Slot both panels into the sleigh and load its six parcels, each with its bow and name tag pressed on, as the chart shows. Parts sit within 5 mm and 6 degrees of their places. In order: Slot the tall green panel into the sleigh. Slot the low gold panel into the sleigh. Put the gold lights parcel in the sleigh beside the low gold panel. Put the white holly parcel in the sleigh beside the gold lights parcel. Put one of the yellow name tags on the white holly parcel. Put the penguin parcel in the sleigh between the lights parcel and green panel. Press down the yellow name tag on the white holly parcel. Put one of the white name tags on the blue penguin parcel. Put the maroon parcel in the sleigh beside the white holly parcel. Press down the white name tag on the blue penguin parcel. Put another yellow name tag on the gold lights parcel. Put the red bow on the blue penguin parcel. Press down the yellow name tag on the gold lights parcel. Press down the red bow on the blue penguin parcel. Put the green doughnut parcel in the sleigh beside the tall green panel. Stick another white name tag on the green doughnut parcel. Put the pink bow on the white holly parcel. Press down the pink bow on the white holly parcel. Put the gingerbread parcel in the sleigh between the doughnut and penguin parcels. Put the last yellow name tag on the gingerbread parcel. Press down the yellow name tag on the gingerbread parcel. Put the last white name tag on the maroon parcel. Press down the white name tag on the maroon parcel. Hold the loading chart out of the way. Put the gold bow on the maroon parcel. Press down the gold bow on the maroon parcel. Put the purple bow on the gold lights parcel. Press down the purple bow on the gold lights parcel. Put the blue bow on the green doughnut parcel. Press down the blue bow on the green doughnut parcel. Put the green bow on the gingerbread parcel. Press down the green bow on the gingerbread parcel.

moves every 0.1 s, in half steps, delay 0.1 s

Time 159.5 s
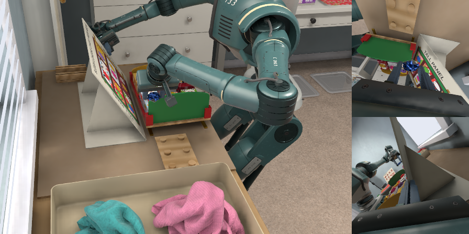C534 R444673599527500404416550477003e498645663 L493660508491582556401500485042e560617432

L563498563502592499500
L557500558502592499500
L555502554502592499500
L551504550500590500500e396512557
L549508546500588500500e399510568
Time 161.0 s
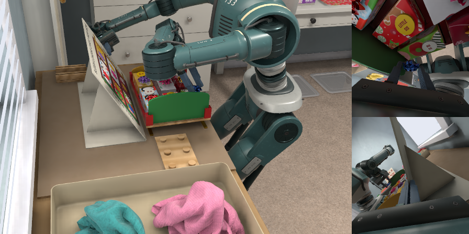C534 R444673599527500404416550477003e498645663 L526676541548582468555500583042e497622484

hold
hold
R497500475 L500508500
R494500446 L500516500
R492500415 L500518500500502500500
R496500396 L500520500
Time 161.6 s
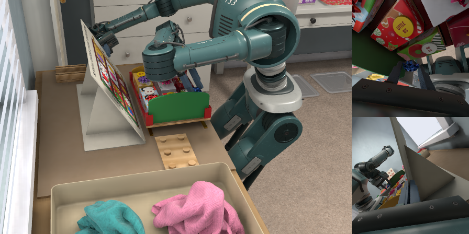C534 R443673593527500404416550477003e497645661 L526678541548582468555500583042e497623485

R501500392 L500522500
R505500399 L500524500
R507500422 L502520499
R506500445 L502514499
R503500469 L500508500
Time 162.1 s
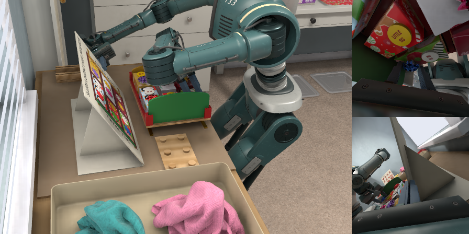C534 R444673567527500404416550477003e493649651 L526683541548582468556500583042e497626485

R503500486499500498533 L498504501500500500513
hold
L500500500
R500500500500500500500
hold
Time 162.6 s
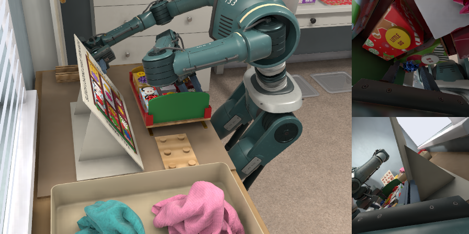C534 R445673562527500404416550477003e493649649 L526685541548582468556500583055e497627486

hold
hold
hold
hold
hold
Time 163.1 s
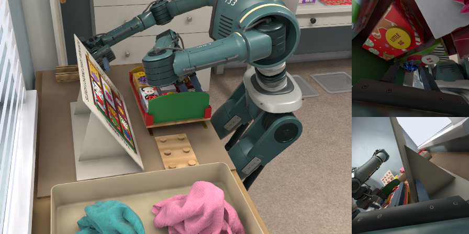C534 R445673562527500404416550477033e493649649 L526685541548582468556500583055e497627485

R499500503 L500498500501500502500
R495500521e497490507 L502486499503500505500
R490500541 L502472499506500508500
R484498557 L502470499506500508500
R483500563 L502478499506500508460
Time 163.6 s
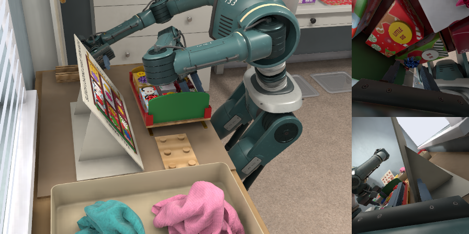C534 R443673567527500404416550477036e493648650 L526681541545584470556500583055e497625484

R490500541 L502486499503500505460
L502496499501500502463
R500500500 L499500498
hold
hold
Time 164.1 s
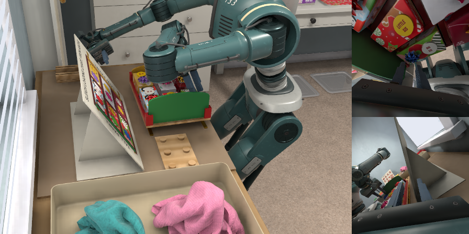C534 R441673576527500404416550477036e493647652 L527678541541587472556500583024e498622482

hold
hold
L500502500
L500508500
L500514500
L500514500
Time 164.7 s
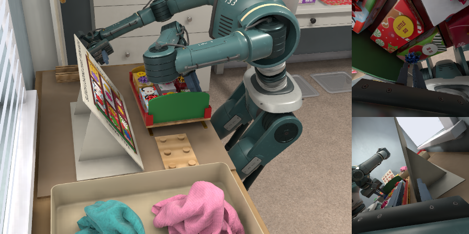C534 R441673576527500404416550477036e493647652 L527679541541587472556500583014e498623482

L500510500
L501508502
hold
hold
R511504512507510493524 L499480503504492502500
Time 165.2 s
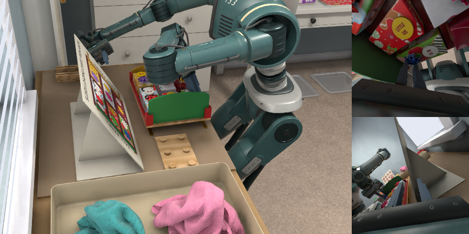C534 R441673575527500404416550477036e493647652 L527680541541587471556501583014e498624483

R524508525514522485500 L499452503505484507540
R536510538521530481500 L498430497505476511540e509450464
R545512544526536477500 L492422488507468514540e518442446
R553516551532538476500 L475428461508458519540
R554514553533538474500 L462442431508450521540
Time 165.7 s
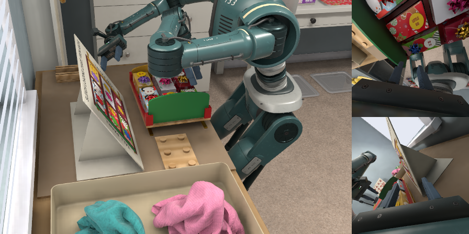C534 R450676584503516401424564509060e506642674 L525665539537592485537500593041e500614475

R554514553535536473500 L456452411507448524540
R555516552535532473500 L454460405503450525535
R556516553535530473500 L450466403499452523500
R555514552534528472500 L449470402496454522500e601488432
R554514550534524472500 L450472403496458522500e596494446
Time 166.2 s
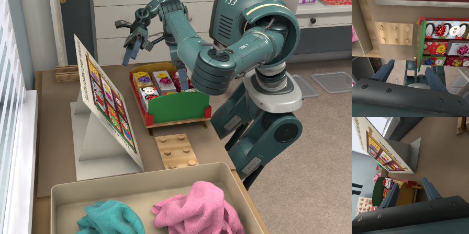C534 R465680600480552417451569554060e524624692 L513653514517598502488500599086e527607445

R555514552535522473500 L452474407495460521500e581500463
R558516552537522472500 L459480419493464517500e562502474
R560518555539520468500 L468484437492472513500
R563518559540518467500 L479490459496482508500
R564518560542516466500 L490498482
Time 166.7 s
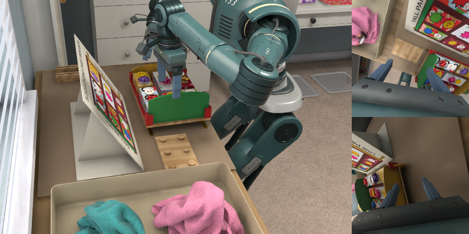C534 R481684615483582445483552583060e537616698 L502646492501600501456500590090e548607435

R565516562542514466500
R566514564542510466500
R568512563541508464500
R568510560541506464500
R560508551534502469500
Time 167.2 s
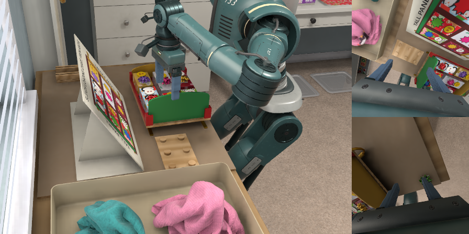C534 R499688632506598482505518598060e541615699 L502646491500600500455500589090e549607435

R545506540526500475500
R527504525517500483500
hold
hold
R500504500
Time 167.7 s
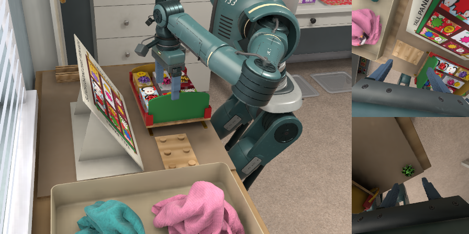C534 R507689640520598499507500600060e539615698 L502646491500600500455500589090e549607435

R497524499
R494546499
R494550499499500498500
R497542499
R499530498
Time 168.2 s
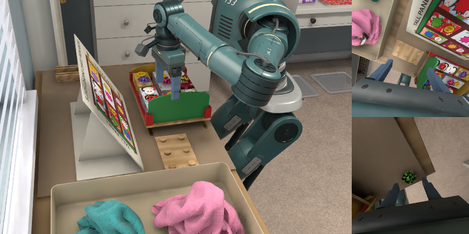C534 R506698640521598498507500600060e535617697 L502646491500600500455500589090e549607435

R500522500
R498514501e489496498
R500506500500500500477
hold
hold
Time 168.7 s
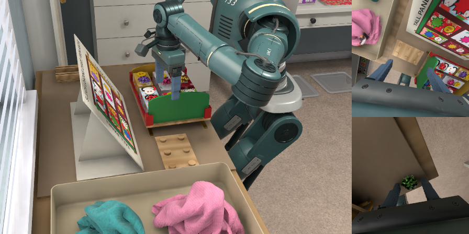C534 R506703639521598498507500600050e533617696 L502647491500600500455500589090e549607435

R500500500
R500496500
R500468500
R500436500500504500500
R499408498500510500500
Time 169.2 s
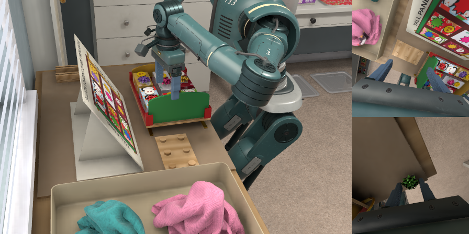C534 R506697639521598498508500600044e534617697 L502646491500600500455500589090e549607435

R500396490500512500500
R500412461500514500500
R501436428501516497500
R503458398501516497500
R503472378500516500500e374476444
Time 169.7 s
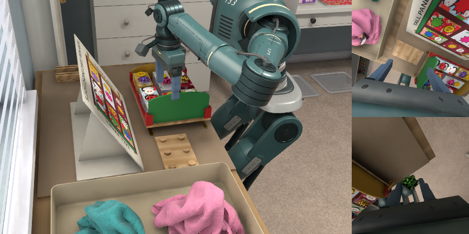C534 R506675628520598496521500598044e534613697 L502646491500600500455500589090e549607435

R503484371499516498500e367474427
R503492367499518498500e369480409
R503496367499518498500e379488389 L500500500
R502498370498516501500e397492379
R502502370498516501500e413494375
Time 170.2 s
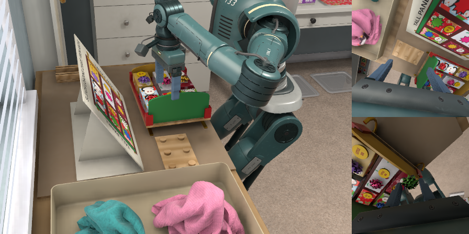C534 R507672592520598494536499593044e498608673 L502646491500600500455500589090e549607435

R503504367497516499500
R501506365497516499500
R500508366498516501500
R500510366498514501500
R501510375498514501500
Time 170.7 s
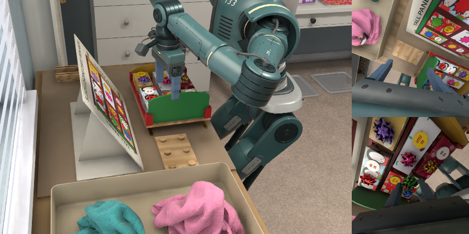C534 R509673555518598491549499587044e481608636 L502646491500600500455500589090e549607435

R500506398497512499500
R499504425497508499500
R499504460
R498502487498502501500
hold
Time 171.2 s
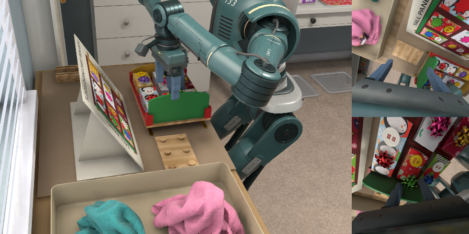C534 R510674535518598488555500583044e480610613 L502646491500600500455500589090e549607435

hold
R497518495500518500500
R496534491500534500500
R497536492500528500500
R498530497500514500500
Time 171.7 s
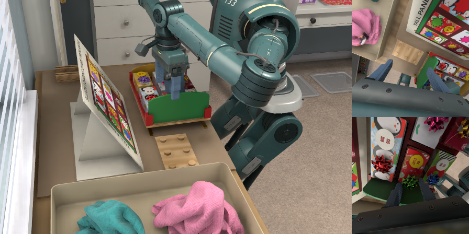C534 R509679534515598486568500573044e480612613 L502646491500600500455500589090e549607435

R499522498
R500514500
R500508500
R500508500500500500511
hold
hold
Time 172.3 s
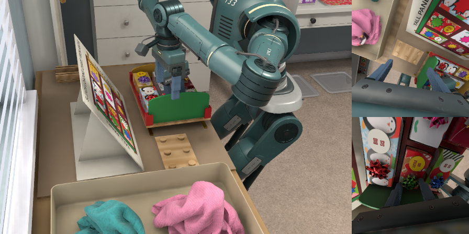C534 R509683533515598485571500571044e480614612 L502646491500600500455500589090e549607435

hold
hold
R500506500
hold
hold
R500498500501500502500
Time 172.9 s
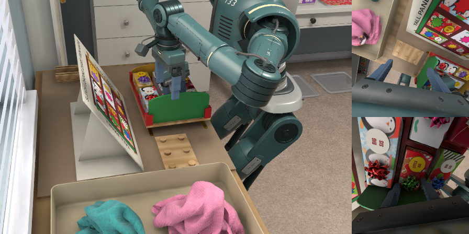C534 R509684533515598485571500571055e480615612 L502646491500600500455500589090e549607435

R498484504508500509500
R496472505517500515500
R496474505520500518500
R496482505517500517460
R498492504512500511460
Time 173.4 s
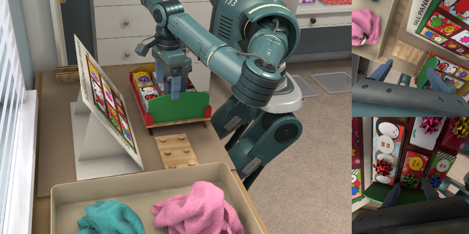C534 R508679534503600496571500571055e481608606 L502646491500600500455500589090e549607435

R498498501505500504460
R500500500
hold
hold
hold
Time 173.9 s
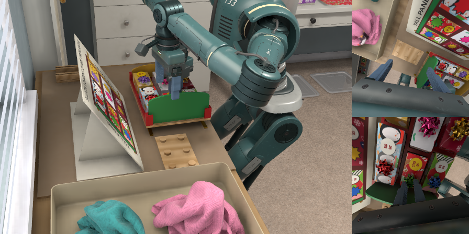C534 R508678535500600500571500571014e482605603 L502646491500600500455500589090e549607435

hold
R500502500
R500506500
R500512500e501498497
R500514500
R500512500
